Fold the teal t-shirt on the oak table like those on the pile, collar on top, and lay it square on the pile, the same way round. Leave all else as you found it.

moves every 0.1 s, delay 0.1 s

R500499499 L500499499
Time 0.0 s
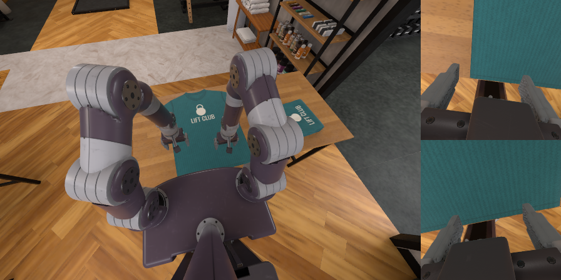C563 R522680333500600499598500520094e525553322 L459667329500600501598499520094e454546299

B500499503
B500497509
B501493519
B502490529
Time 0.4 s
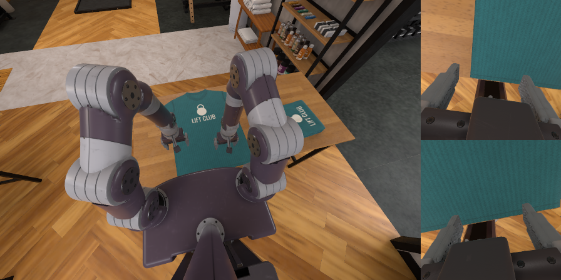C563 R522680333500600499598500520094e525553322 L459667329501600501598499520094e454546300

B503486539
B503483547
B503481555
B504479562
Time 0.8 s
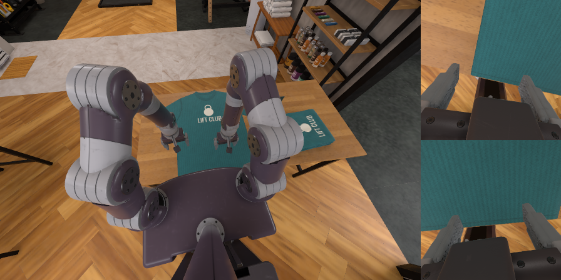C563 R522680333500600499598500520094e525553321 L459667329501600501598499520094e454546300

B505476569
B506474574
B506473578
B506472581
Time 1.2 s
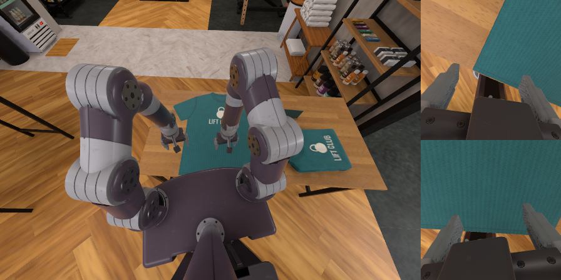C563 R522680333500600499598500520094e526553321 L459667329501600501598499520094e454546300

B506471583
B506471583
B506471583
B506472581
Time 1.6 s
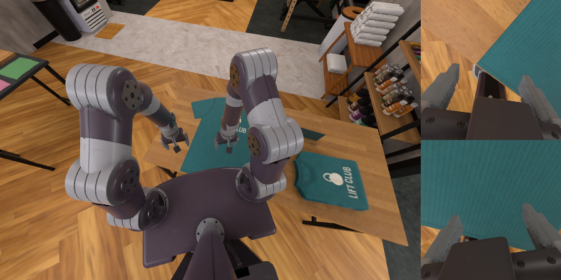C563 R522680333500600499598500520094e525553321 L459667329500600501598499520094e454546300

B506473578
B505474574
B505476569
B504478563
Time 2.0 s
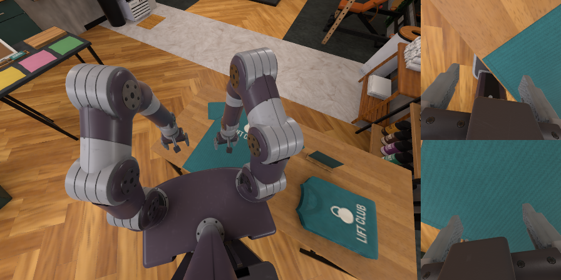C563 R522680333500600499598500520094e525553321 L459667329500600501598499520094e454546300

B504481555
B503483547
B503486539
B502489531
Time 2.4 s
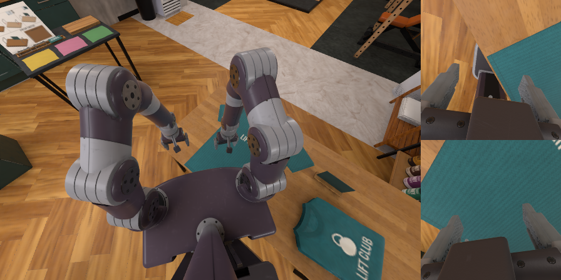C563 R522680333500600499598500520094e525553322 L459667329500600501598499520094e454546300

B501493521
B500497510
hold
hold
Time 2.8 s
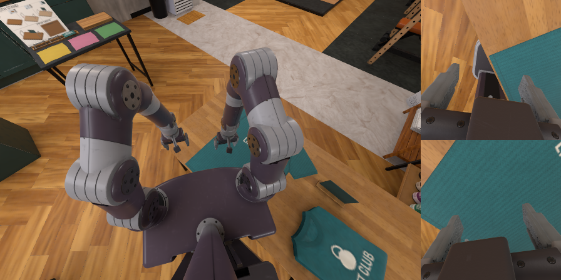C563 R521680333500600499598500520094e524553322 L459667329500600501598500520094e454546299

hold
hold
hold
hold
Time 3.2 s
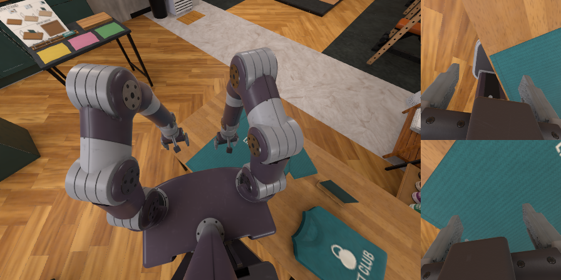C563 R522680333500600499598500520094e525553322 L459667329500600501598499520094e454546299

hold
R504499504501501500500 L501502499500501500500
R509499509501503500500 L502505500500503500500
R514500514501505500500 L503508500500505500500
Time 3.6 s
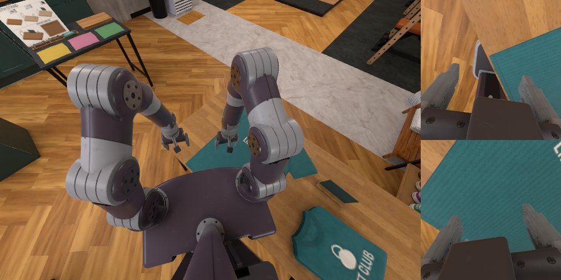C563 R523680334500600500598500519094e526553323 L459668329500600500598499519094e454546300

R518500517501506499495 L503510500500506500495
R521500521502507499500 L504512499500506500500
R523501525503508499500 L505514498500507500497
R526502529503510499500 L506516498501509500500
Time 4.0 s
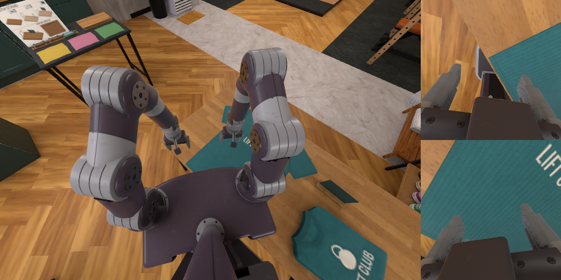C563 R530680342501600502600499510089e531555325 L461673329500600500599500510086e456549303

R529502532503511499495 L507517497501511500497
R531503534504511499500 L508518496500511500500
R532505534504512499497 L509518495500511500497
R531506534504512499500 L509518494500511500500
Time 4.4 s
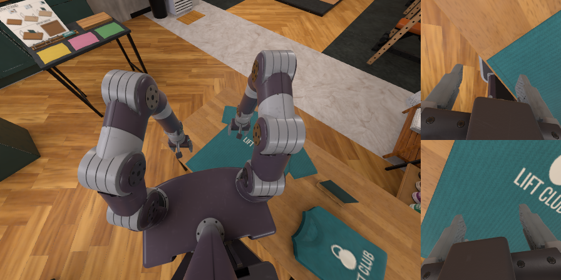C563 R543682356502600506600498494081e540558329 L464681328500600500600500495080e459555308

R531506534504512499497 L509517493500511499497
R530507533504512498500 L509517492500511499500
R529508532504512498497 L508516491500511500497
R529509532504512499500 L509516491500511500500
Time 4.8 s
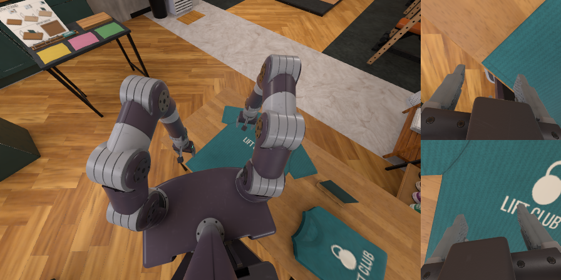C563 R556686370505599510597497476075e548564334 L468688325500600500598500478074e463561311

R528509531504512499497 L510515491500511500497
R528510531504512499500 L510515490500511500500
R527510530504512499497 L509514490501511500497
R526511530504512499500 L509514489501511500500
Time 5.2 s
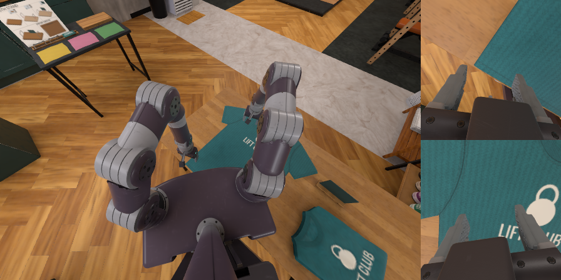C563 R568691383508599513592498460069e554573339 L472695321500600500593500463068e468567313

R526511530504512498497 L509513488500511500500
R525511529504512498500 L510513486500511500500
R525512528504512499500 L511512486500511499495
R524513528504511499500 L511512484500511499500
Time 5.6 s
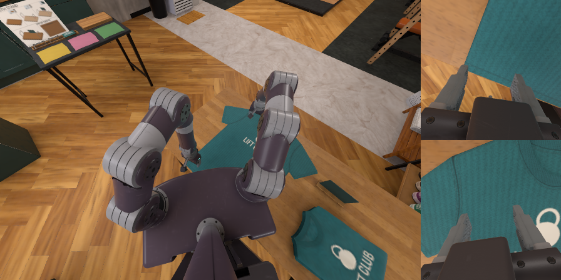C563 R579696396512598516583499444066e559584344 L476701316500600500585500448063e474573313

R522514526504509498496 L511511483500510500500
R519515523504507497500 L510509482500509500500
R516515520503506497500 L509508484500509500500
R513514516502506498500 L508507486500508499500
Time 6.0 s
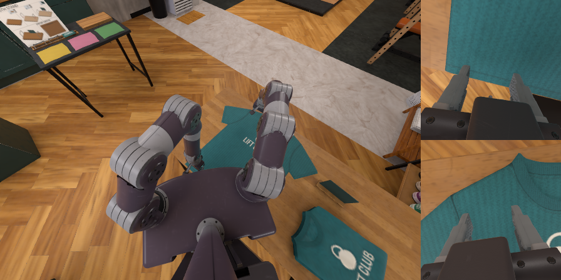C563 R588703406516597518575500434062e563597347 L481706310500600500577500436063e481578311

R511512514502505499500 L507505488500506499497
R509509511502504499500 L505503490500504500500
R506507508502503499497 L503503492500504500500
R503503504 L502502495
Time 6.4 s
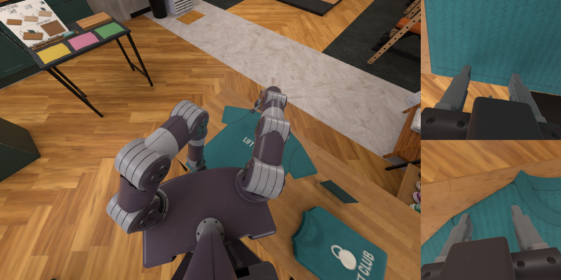C563 R593708412519596518571500429062e564610348 L484708305500600500571500430060e485581308

hold
L499499499
Le467501456
Le468501455
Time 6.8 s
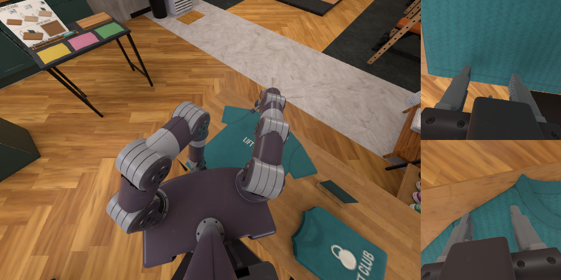C563 R594708413519596519570500429059e565612348 L484709304500600500570500429060e486581308

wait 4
R498498498 L499498498
R498497497 Le467501454
Le467501455
Le467502455
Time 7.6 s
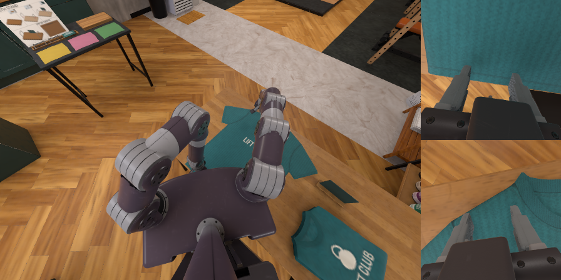C563 R594708412519596519570500429059e564612348 L484708304500600500570500429060e486581308

Le467502455
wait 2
R499501499 L499503499
R500503500 L499506499
R500505500 L499508499
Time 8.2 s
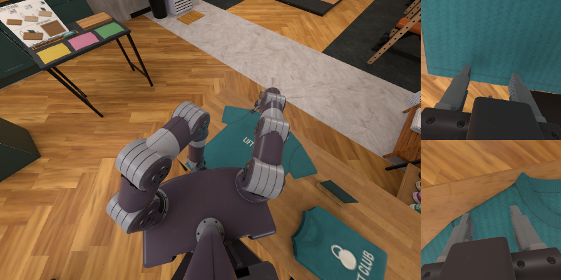C563 R594709412519596519570500429059e564612348 L484709304500600500570500429060e486582308

R500506500 L499508499
R499506500 L499508499
R499505500 L499507499
R500502499501500499500
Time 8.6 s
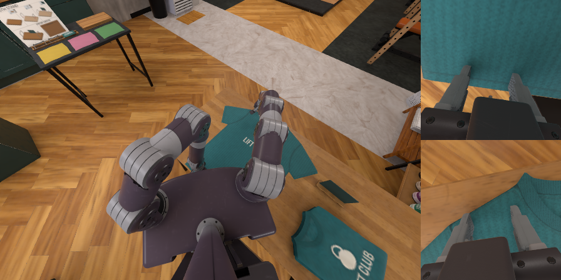C563 R594712413519596519570500429059e564616348 L484713304500600500570500429060e487585309

hold
R499498499
hold
hold
R499499499 L499500499
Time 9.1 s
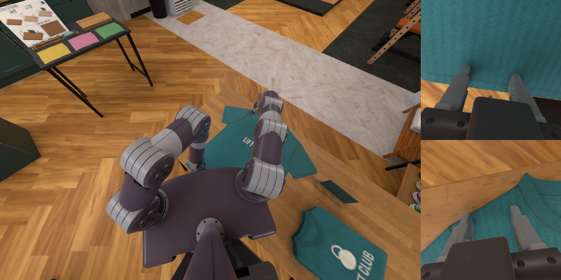C563 R594712413520596520570500429059e564617348 L484713304500600500570500429060e487586309

R499501498 L499501499
R500502498 L499502499
R500502499 L499502499
L499502499
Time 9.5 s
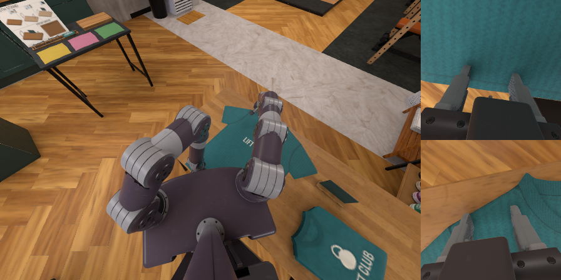C563 R594713413520596520570500429059e564618348 L484714304500600500570500429060e487587310

hold
hold
R499502498
L499501499
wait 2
R499502498500500500496 L499502499500500500494
hold
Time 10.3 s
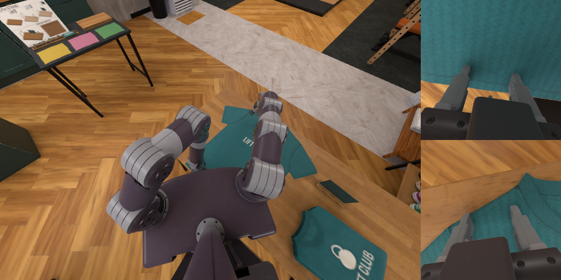C563 R594713414520596520570500429059e564618348 L484714305500600500570500429060e487587310

L499501499
hold
R499501499500500500494 L499502499500500500495
hold
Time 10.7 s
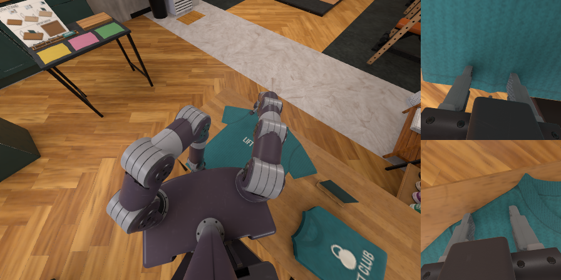C563 R594713414520596520570500429055e564618348 L484714305500600500570500429055e487587310

R499502498500500500495 L500501499500500500495
hold
R499502498500500500495 L499502499500500500494
hold
